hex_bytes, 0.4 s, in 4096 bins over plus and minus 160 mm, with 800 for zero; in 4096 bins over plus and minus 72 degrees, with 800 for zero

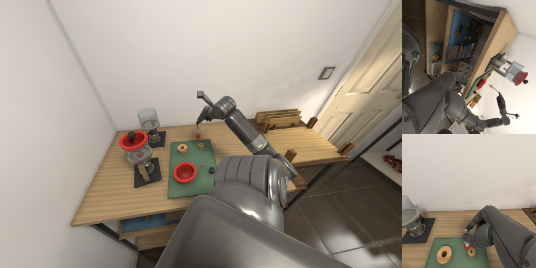R -14 408 582, -57 82 11, 20 0 98, 0, tips 15 37 125, 16 55 126, 6 44 65, -11 42 57, -22 41 52. L -260 530 -5, 45 -41 79, 8 -86 -50, 96, tips 15 12 123, 21 -106 124, 4 -106 125, -13 -107 122, -28 -104 102. Base. Head -63 41. Camera 1481, 0 65 76, 100 0 0

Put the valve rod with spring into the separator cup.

C2C8387308468027A1FE78008008008008008008008008008008008008008008008037FD801800800800000800800800800800800800800800800800800800800800800800800800800
